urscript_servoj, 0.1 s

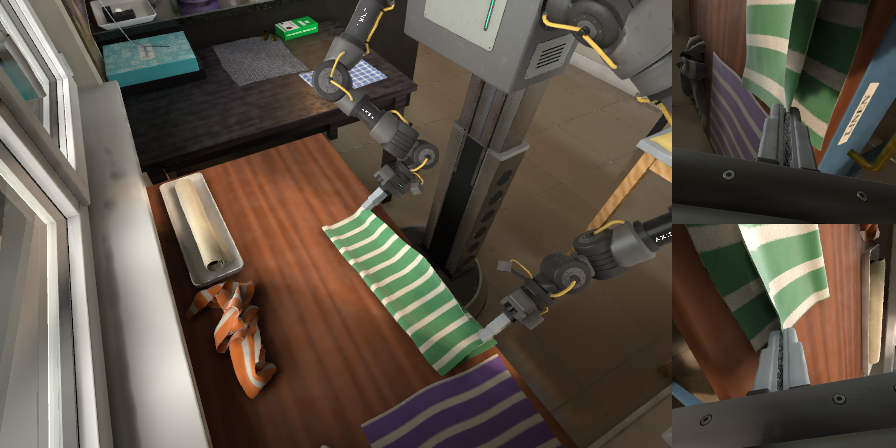R joints 45 -4 -129 94 -16 -104 56, 340 10 829, 81 -3 -58, 58 -2 81, 2. L joints -30 57 -34 102 29 -12 -40, 335 463 830, 81 -3 -59, -59 2 -81, 3. Torso joints 891. Camera 783 602 1606, -32 -57 -76, -86 51 -1
servoj([0.7872, -0.0673, -2.2540, 1.6338, -0.2725, -1.8199, 0.9743]) # right
rq_move(251) # right
servoj([-0.5191, 0.9959, -0.5998, 1.7737, 0.5072, -0.2141, -0.6917]) # left
rq_move(247) # left
set_torso([0.891])

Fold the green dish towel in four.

servoj([0.7816, -0.0768, -2.2668, 1.6216, -0.2723, -1.8278, 0.9830]) # right
rq_move(255) # right
servoj([-0.5219, 0.9767, -0.6022, 1.7514, 0.5272, -0.1848, -0.7024]) # left
rq_move(241) # left
